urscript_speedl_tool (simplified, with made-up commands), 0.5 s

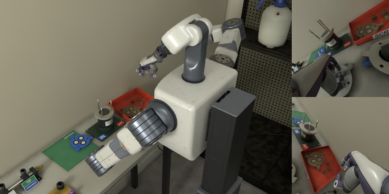R -3 1044 1547, 0 100 0, -97 0 25, 15, tips 17 26 106, 17 68 108, 6 44 74, -10 40 66, -21 39 59. L -70 1207 1249, 0 100 0, 90 0 -43, 6, tips 18 -32 107, 18 -60 109, 7 -45 63, -10 -43 56, -22 -42 51. Base. Camera 1227, -1 61 80, 100 1 0

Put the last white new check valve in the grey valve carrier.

right: speedl(in_tool([0.000, 0.000, 0.000, 0.00, 0.00, 0.00]), a=5)
right: rq_move(216)
right: set_thumb([0.000, 0.000, 0.000])
right: set_index([0.000, 0.000, 0.000])
right: set_middle([0.000, 0.000, 0.000])
right: set_ring([0.000, 0.000, 0.000])
right: set_little([0.000, 0.000, 0.000])
left: speedl(in_tool([0.000, -0.002, 0.009, 0.00, 0.00, 0.00]), a=5)
left: rq_move(255)
left: set_thumb([0.000, 0.000, 0.000])
left: set_index([0.000, 0.000, 0.000])
left: set_middle([0.000, 0.000, 0.000])
left: set_ring([0.000, 0.000, 0.000])
left: set_little([0.000, 0.000, 0.000])
set_base([0.000, 0.000, 0.000])
